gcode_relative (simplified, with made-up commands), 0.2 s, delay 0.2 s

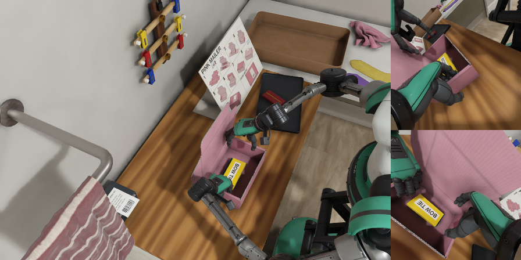R 481 -95 137, -1 1 -100, 100 7 0, 74, tips 15 2 125, 24 91 126, 6 91 125, -10 40 66, -21 40 59. L 487 95 54, -3 1 -100, 24 97 0, 38, tips 15 -20 124, 21 -73 126, 4 -74 125, -12 -73 121, -27 -76 109. Base. Camera 323 652 1195, 26 -56 -79, -93 -38 -4

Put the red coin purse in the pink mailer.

T1 G91 G1 X-4.8 Y-46.4 Z7.2 A-0.1 B-0.1 C7.4 S74.2
T2 G91 G1 X0.0 Y0.0 Z0.0 A0.0 B0.0 C0.0 S38.0
